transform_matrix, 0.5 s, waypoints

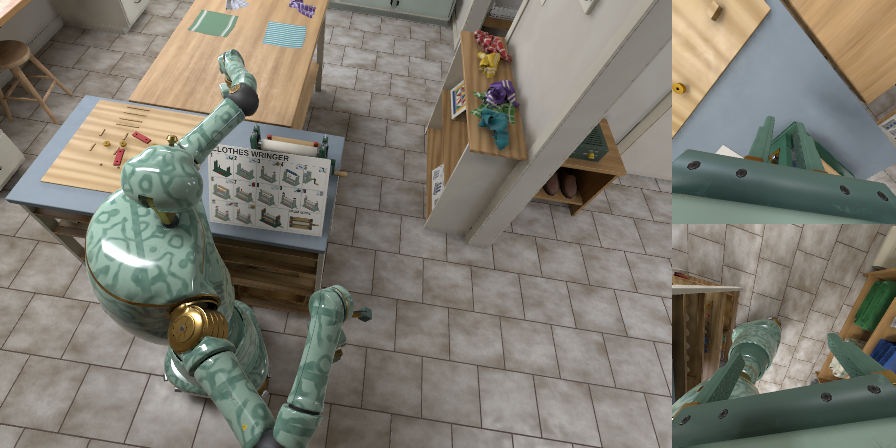R 341 -332 273, 1 0 -100, 0 -100 0, 110. L 358 651 173, 0 -1 -100, 100 4 0, 26. Base. Camera 188 -564 1219, 27 47 -84, 92 -37 9
right matrix: 1.000 0.000 0.005 0.341 0.000 -1.000 -0.003 -0.332 0.005 0.003 -1.000 0.273; gripper: 0.110
left matrix: -0.039 0.999 0.003 0.358 0.999 0.039 -0.008 0.651 -0.008 0.003 -1.000 0.173; gripper: 0.026
base: 0.000 0.000 0.000

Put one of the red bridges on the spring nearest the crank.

right matrix: 1.000 0.000 0.005 0.341 0.000 -1.000 -0.004 -0.332 0.005 0.004 -1.000 0.273
left matrix: -0.328 0.945 -0.003 0.175 0.945 0.328 0.001 0.737 0.003 -0.003 -1.000 0.136
